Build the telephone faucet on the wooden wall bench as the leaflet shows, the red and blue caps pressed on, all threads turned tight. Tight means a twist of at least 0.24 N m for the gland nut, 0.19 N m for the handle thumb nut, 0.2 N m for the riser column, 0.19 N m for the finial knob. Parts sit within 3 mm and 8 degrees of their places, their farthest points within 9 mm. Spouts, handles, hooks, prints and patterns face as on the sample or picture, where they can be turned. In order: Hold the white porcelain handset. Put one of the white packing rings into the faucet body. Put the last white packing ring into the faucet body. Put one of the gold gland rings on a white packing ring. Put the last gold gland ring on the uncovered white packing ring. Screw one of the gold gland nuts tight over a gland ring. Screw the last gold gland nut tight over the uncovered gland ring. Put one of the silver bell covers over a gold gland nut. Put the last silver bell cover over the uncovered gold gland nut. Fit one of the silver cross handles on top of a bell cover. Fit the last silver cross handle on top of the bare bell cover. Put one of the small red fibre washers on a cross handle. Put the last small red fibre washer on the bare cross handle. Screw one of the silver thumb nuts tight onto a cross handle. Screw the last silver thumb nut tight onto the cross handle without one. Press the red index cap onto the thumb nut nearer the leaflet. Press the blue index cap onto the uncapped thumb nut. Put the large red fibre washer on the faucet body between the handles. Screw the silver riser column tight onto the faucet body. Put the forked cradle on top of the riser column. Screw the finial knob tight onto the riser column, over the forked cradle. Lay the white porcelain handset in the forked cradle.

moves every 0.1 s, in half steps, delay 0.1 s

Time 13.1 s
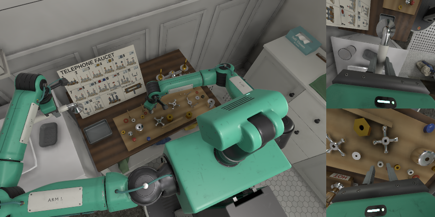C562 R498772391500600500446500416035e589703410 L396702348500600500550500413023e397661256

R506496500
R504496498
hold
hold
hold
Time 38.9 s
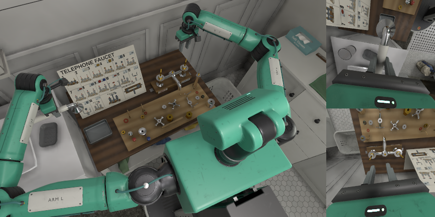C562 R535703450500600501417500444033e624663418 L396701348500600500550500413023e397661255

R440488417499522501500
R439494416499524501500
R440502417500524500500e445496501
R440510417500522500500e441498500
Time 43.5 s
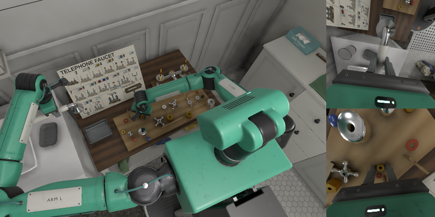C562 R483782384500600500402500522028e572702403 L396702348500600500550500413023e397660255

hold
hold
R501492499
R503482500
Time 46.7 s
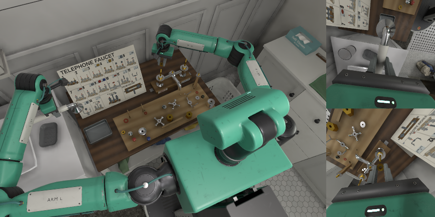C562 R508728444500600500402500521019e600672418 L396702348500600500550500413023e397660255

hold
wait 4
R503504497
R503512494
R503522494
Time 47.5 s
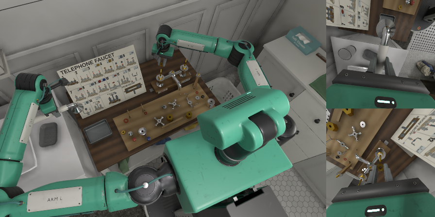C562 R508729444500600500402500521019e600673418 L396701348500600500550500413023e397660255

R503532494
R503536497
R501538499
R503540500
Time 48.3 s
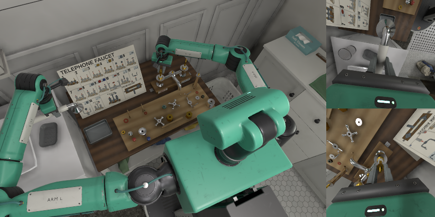C562 R508745443500600500402500521019e599681417 L396701348500600500550500413023e397660255

R501532499
R501522499
R503512497
hold
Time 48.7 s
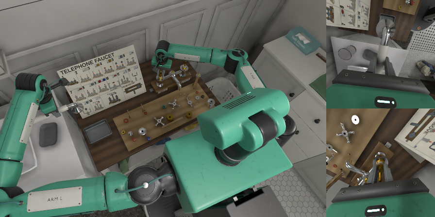C562 R508753443500600500402500521019e598684416 L396701348500600500550500413023e397660255

hold
R503500500500500500514
hold
hold
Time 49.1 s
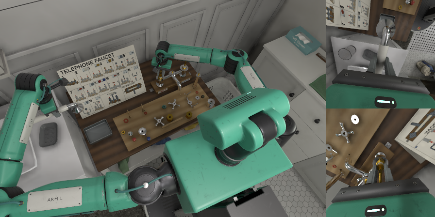C562 R508753443500600500402500521030e598685416 L396701348500600500550500413023e397660255

hold
hold
hold
R503482497
R503462497
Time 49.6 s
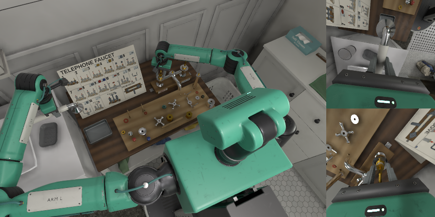C562 R508752443500600500402500521033e598684417 L396702348500600500550500413023e397660255

R504432498
R503412497
R495416487
R489436474500498500500
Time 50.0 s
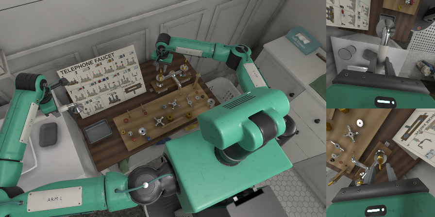C562 R508738443500600500402500521033e599678418 L396701348500600500550500413023e397660255

R475472453500494500500
R462502432500488500500
R454522420500482500500
R451530414500478500500
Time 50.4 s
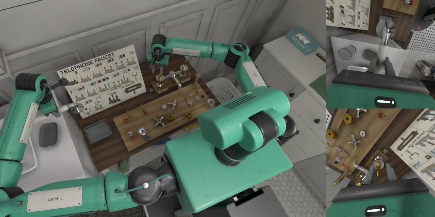C562 R501734431500600500401500515033e595675418 L396701348500600500550500413023e397660255

R451534414499478501500
R453534413499478501500
R453532413500478500500
R450534413500478500500
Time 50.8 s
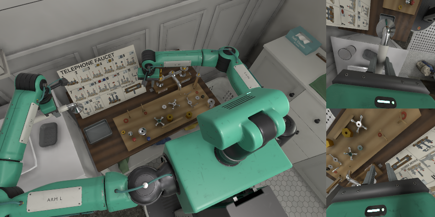C562 R489742412500600500400500498033e585679415 L396702348500600500550500413023e397660255

R450534413500478500500
R451532414500478503500
R453532413500476503500e439530468
R453532413500478500500
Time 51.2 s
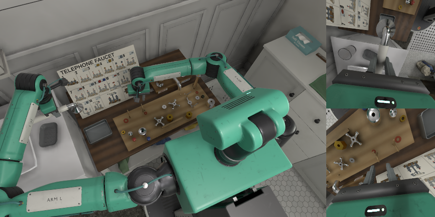C562 R477750393500600500402500480033e572684409 L396702348500600500550500413023e397660255

R451532414500478500500
R450534413500478500500
R453534416499478501500
R453534416499478501500
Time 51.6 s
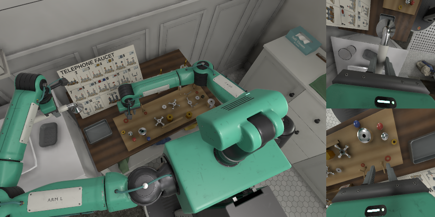C562 R466758373500600500407500464033e557689400 L396701348500600500550500413023e397661256

R459546424501484501500 L504496498
R466554439501492501500
R482548464499496501500
R495536485
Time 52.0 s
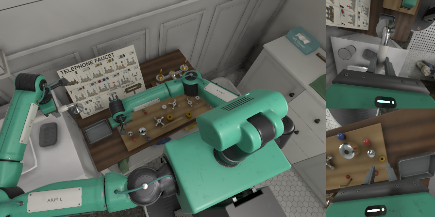C562 R457769358500600500411500454033e545695389 L396702348500600500550500413023e397661256

R501518499
hold
R503498497
R503498497
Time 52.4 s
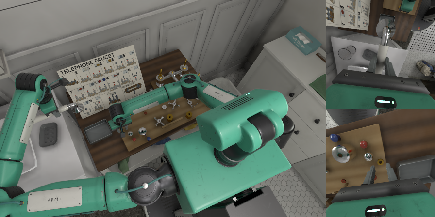C562 R456772358500600500411500454033e544698387 L396701348500600500550500413023e397661256

hold
hold
hold
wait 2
R504506498
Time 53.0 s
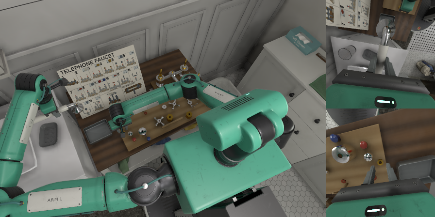C562 R456772358500600500411500454033e544698387 L396702348500600500550500413023e397661256

R504518498
R506530497501500499500
R506536497
R503528497
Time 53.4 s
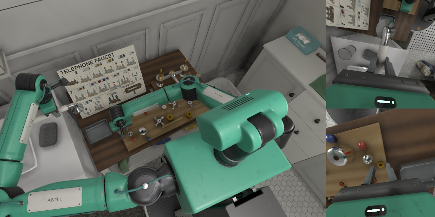C562 R457779357500600500411500454033e544701385 L396702348500600500550500413023e397661256

R503518500
hold
hold
hold
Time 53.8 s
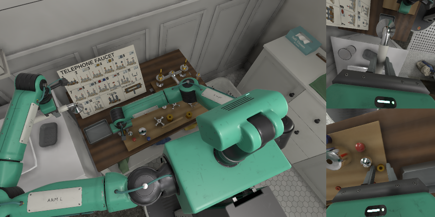C562 R457781358500600500411501454033e544702384 L396702348500600500550500413023e397661256

R501498499500500500467
hold
hold
hold
R504490498
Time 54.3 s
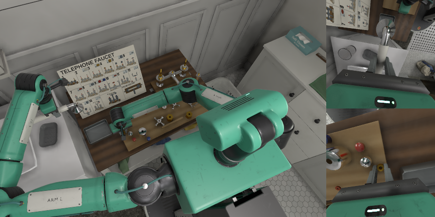C562 R457781357501600500411501454020e544702384 L396702348500600500550500413023e397661256

R506480500
R507460507
R516434515e515474528
R530424530
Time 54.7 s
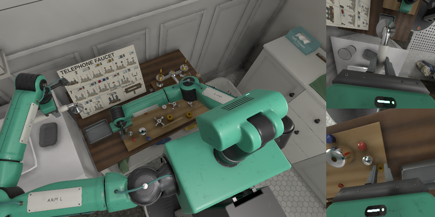C562 R457777358500600500411501454020e544700386 L396702348500600500550500413023e397661256

R544430549
R558444564
R565458574500500500500
R567468575
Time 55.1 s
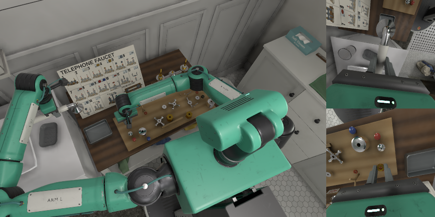C562 R468761370500600500411500454020e558691401 L396702348500600500550500413023e397661256

R567472575
R567472575500500500500
R567470578
R568472577
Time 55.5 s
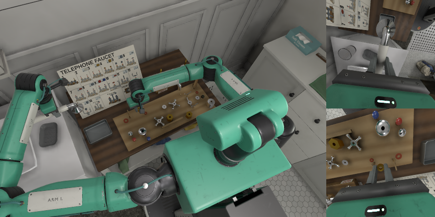C562 R480756386500600500411500454020e571687408 L396702348500600500550500413023e397661255

R568472577
R568472577
R567472575
R567470578
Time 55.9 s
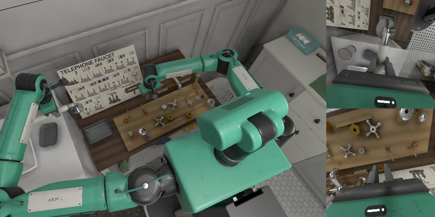C562 R495750403500600500411500454020e588682415 L396702348500600500550500413023e397661255

R567470578
R567472575
R567472575
R568472577
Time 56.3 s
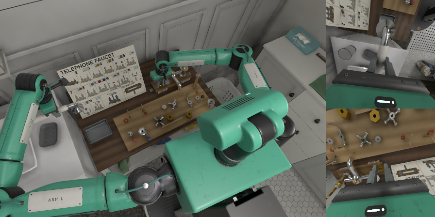C562 R509744421500600500411500454020e603678418 L396702348500600500550500413023e397661255

R568472577
R567472578
R567472578
R568472577
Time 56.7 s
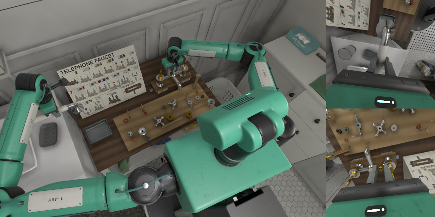C562 R524738438500600500411500454020e616674419 L396702348500600500550500413023e397661255

R567472575
R567472575
R564472572
R555476562
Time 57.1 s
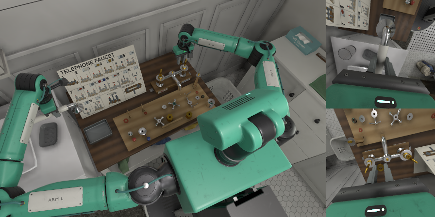C562 R540731458500600500411500454020e627670418 L396702348500600500550500413023e397661255

R538484541
R524492522
hold
R503496500
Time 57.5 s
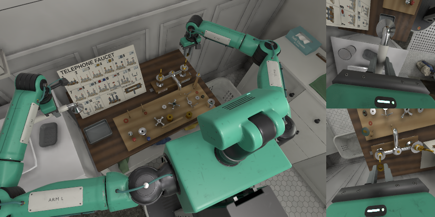C562 R547729466500600500411500454020e628669418 L396702348500600500550500413023e397661255

hold
hold
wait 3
R503506497
R504512496
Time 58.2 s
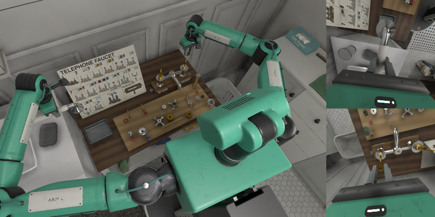C562 R547729466500600500411500454020e628670418 L396702348500600500550500413023e397661255

R504524496
R504534496
R503538497
R501538499
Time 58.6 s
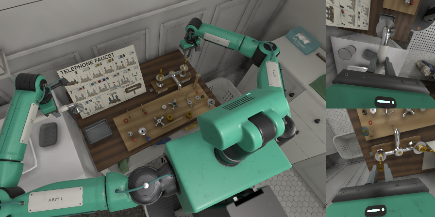C562 R547734465500600500411500454020e628672418 L396702348500600500550500413023e397661255

R501540499
R504542498
R504540498500500503500
R503540500
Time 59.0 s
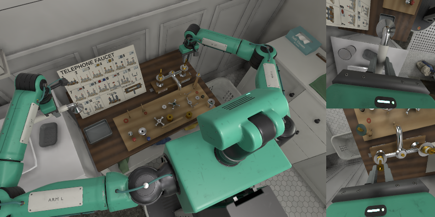C562 R547743465500600500411500454020e628676417 L396702348500600500550500413023e397661255

R503536500
R503532497
R503522497
R501512499
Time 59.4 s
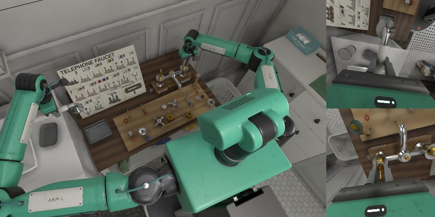C562 R547752465499600500411499454020e627681417 L396702348500600500550500413023e397661255

R501506499
hold
R501502499500500500500
hold
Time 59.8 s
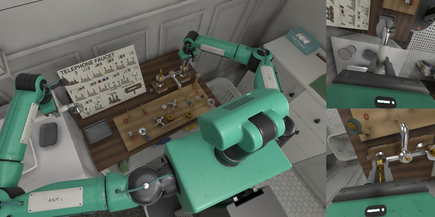C562 R547753466500600500411500454020e627681417 L396701348500600500550501413023e397661255

R501502499500500500513
hold
hold
hold
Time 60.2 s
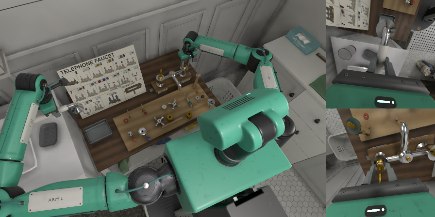C562 R547754466500600500411500454033e626681417 L396702348500600500550500413023e397661255

hold
hold
R504498498
hold
hold
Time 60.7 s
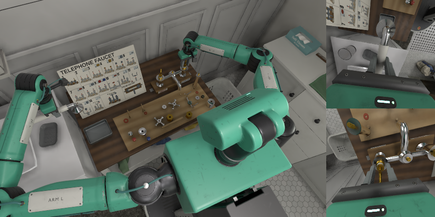C562 R547754465500600500411500454033e626681417 L396702348500600500550500413023e397661255

R503484497500500500516
R503464497
R503436500
R504416498
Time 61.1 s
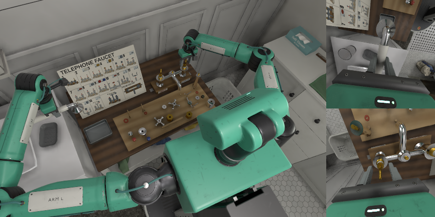C562 R547746465500600500411500454049e628678417 L396702348500600500550500413023e397661255

R502418489
R498434476
R491466454
R485498434
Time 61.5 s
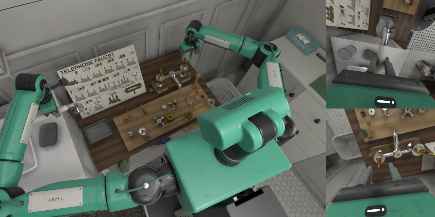C562 R546733462500600500411500454049e629672417 L396702348500600500550500413023e397661255

R481522420
R479534410
R479538407e499516499
R479538407e492514500
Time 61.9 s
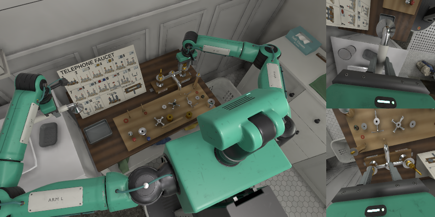C562 R541739444500600500411500454049e632674417 L396702348500600500550500413023e397661255

R478538406
R478538409
R478536409
R479538407
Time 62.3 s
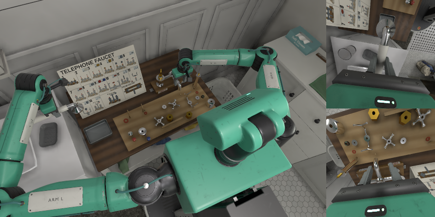C562 R536747423500600500411500454049e630678417 L396702348500600500550500413023e397661255

R479538407500502500500
R478538409
R478538409
R478538409
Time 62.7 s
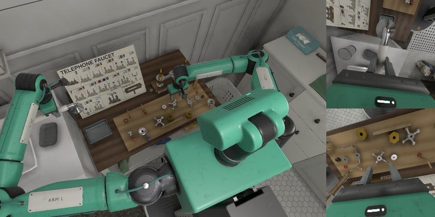C562 R530756403500600501411500455049e623685417 L396702348500600500550500413023e397661255

R478536412
R481534420
R489528444
R496524469
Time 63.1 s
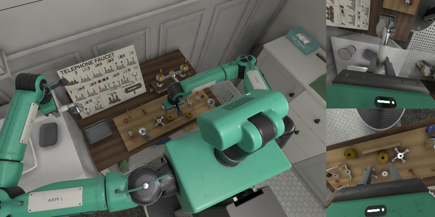C562 R525764385500600500411500454049e613692416 L396702348500600500550500413023e397661255

R499514486
hold
R503498500
hold
hold
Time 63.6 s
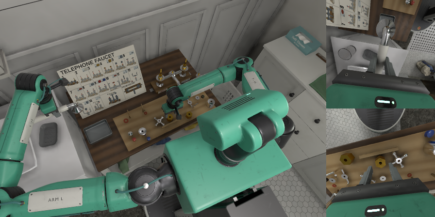C562 R525767382500600500411500454049e611695415 L396702348500600500550500413023e397661256

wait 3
R503506500
R503516500499502501500
R503530500499506501500
R501540501500506500500
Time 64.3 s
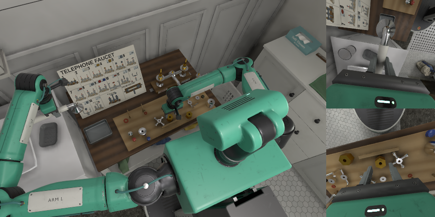C562 R525769382500600500411500455049e611696415 L396702348500600500550500413023e397661255

R501540499500504500500
R503534500
R503524500
R503514497
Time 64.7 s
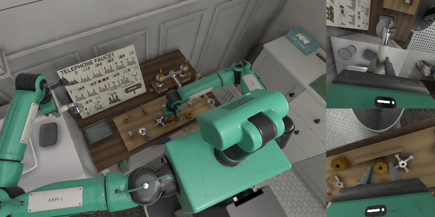C562 R525778383500600500409500458049e611701413 L396702348500600500550500413023e397661255

R501506499
hold
R503498500
hold
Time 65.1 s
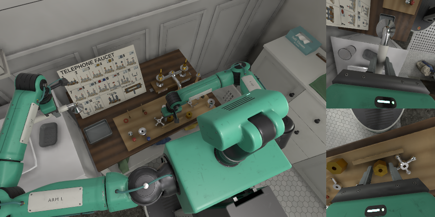C562 R525780383500600500409500458049e611702412 L396702348500600500550500413023e397661255

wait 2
R501498499500500500460
R501498499500500500460
R503498500501500501462
hold
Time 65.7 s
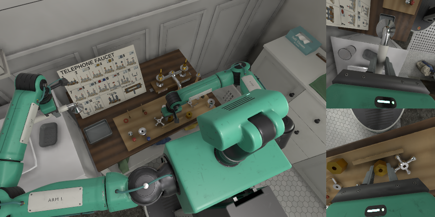C562 R525780383500600500409500458035e611702412 L396702348500600500550500413023e397661255

R504492498
R503480500
R500458506500498500500
R498432514500496500500
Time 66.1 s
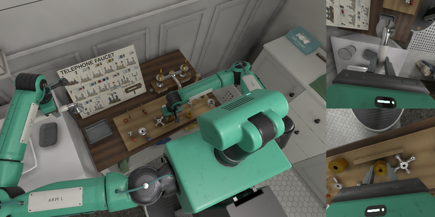C562 R525778383499600500409500458035e611701413 L396702348500600500550500413023e397661255

R493418531500490500500
R489416553500482500500
R484426570500476500500
R481436580500472500500
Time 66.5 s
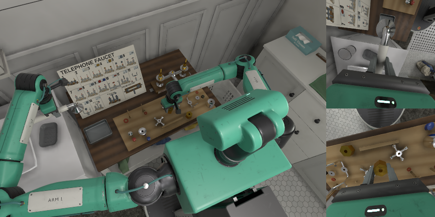C562 R523762390499600500413500451035e612691416 L396702348500600500550500413023e397661255

R478444586500472500500
R478446589500474500500
R478444589501474501500
R478444586501472501500
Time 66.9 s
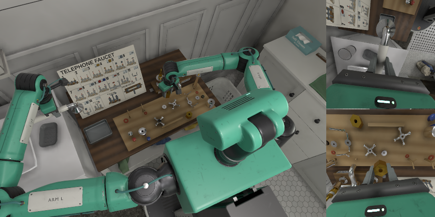C562 R517747412500600499427499432035e610679418 L396702348500600500550500413023e397661255

R479446587501472501500
R478446589501474501500
R478446586500474500500
R479448584501476499500
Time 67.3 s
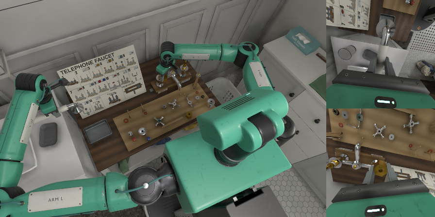C562 R512737429499600499440499420035e606674419 L396702348500600500550500413023e397661255

R483456571503484500500
R490470546501492501500
R497482524
R502490510
